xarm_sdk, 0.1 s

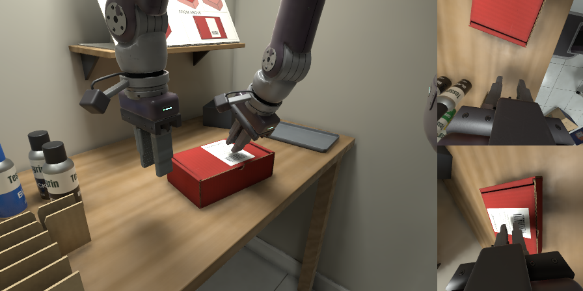R 471 1 99, 51 -9 -85, -84 14 -52, 13. L 477 212 128, 0 -4 -100, -100 2 0, 34. Base. Camera 129 446 347, 60 -68 -41, -75 -67 2
right.set_servo_cartesian([471.4, 0.9, 98.7, -148.7, -0.4, -99.9])
right.set_gripper_position(118)
left.set_servo_cartesian([477.2, 212.2, 127.7, -179.7, -2.5, -91.2])
left.set_gripper_position(304)
base.move(0.0, 0.0, 0.0)

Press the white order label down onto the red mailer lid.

right.set_servo_cartesian([468.4, 1.4, 86.8, -148.8, -0.4, -99.9])
left.set_servo_cartesian([477.1, 212.5, 127.6, -179.7, -2.5, -91.2])
base.move(0.0, 0.1, 0.0)
